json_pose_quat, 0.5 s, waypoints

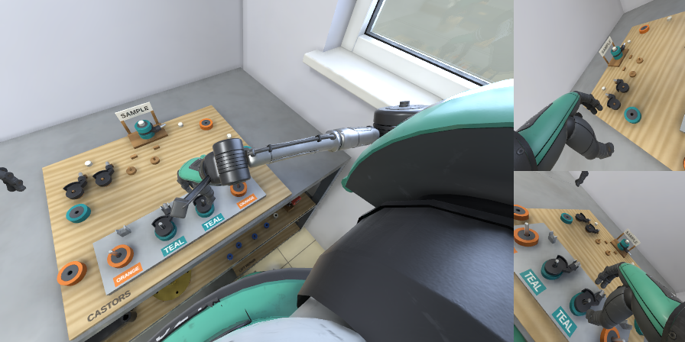R 371 -87 101, 0 1 -100, 95 32 1, 51, tips 16 13 124, 24 79 125, 6 78 126, -10 43 56, -22 42 51. L 544 265 152, -1 -1 -100, -85 52 1, 65, tips 15 -6 124, 24 -86 125, 6 -87 125, -10 -40 66, -22 -39 59. Base. Camera 95 -44 555, 45 -37 -81, -58 -82 5
{"right": {"position": [0.371, -0.087, 0.101], "rotation": [0.001, -0.582, -0.813, -0.004], "gripper": 0.051, "thumb": [0.016, 0.013, 0.124], "index": [0.024, 0.079, 0.125], "middle": [0.006, 0.078, 0.126], "ring": [-0.010, 0.043, 0.056], "little": [-0.022, 0.042, 0.051]}, "left": {"position": [0.544, 0.265, 0.152], "rotation": [0.007, 0.490, -0.872, 0.000], "gripper": 0.065, "thumb": [0.015, -0.006, 0.124], "index": [0.024, -0.086, 0.125], "middle": [0.006, -0.087, 0.125], "ring": [-0.010, -0.040, 0.066], "little": [-0.022, -0.039, 0.059]}, "base": [0.000, 0.000, 0.000]}

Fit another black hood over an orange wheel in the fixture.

{"right": {"position": [0.474, -0.138, 0.221], "rotation": [0.001, -0.565, -0.825, -0.001], "gripper": 0.062, "thumb": [0.015, 0.008, 0.124], "index": [0.024, 0.085, 0.125], "middle": [0.006, 0.085, 0.126], "ring": [-0.010, 0.041, 0.065], "little": [-0.022, 0.040, 0.058]}, "left": {"position": [0.583, 0.231, 0.135], "rotation": [0.003, 0.691, -0.723, 0.003], "gripper": 0.062, "thumb": [0.015, -0.008, 0.124], "index": [0.024, -0.085, 0.125], "middle": [0.006, -0.086, 0.125], "ring": [-0.010, -0.040, 0.067], "little": [-0.021, -0.039, 0.059]}}
